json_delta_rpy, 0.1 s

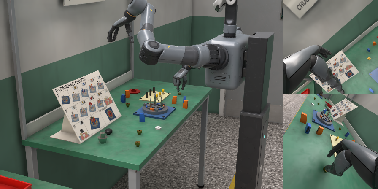R 475 -413 51, 1 3 -100, 46 89 3, 16, tips 15 23 123, 25 68 127, 6 44 74, -13 40 66. L 578 184 467, 0 0 -100, -100 0 0, 96, tips 17 13 122, 29 -106 123, 6 -107 125, -18 -107 121. Base. Camera -458 1934 813, 44 -84 -31, -89 -46 0

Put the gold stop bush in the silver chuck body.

{"right": {"position": {"x": 3.7, "y": -6.4, "z": 1.5}, "grip": 0.24, "index": {"index_x": -0.3, "index_y": -3.8, "index_z": -1.6}}}
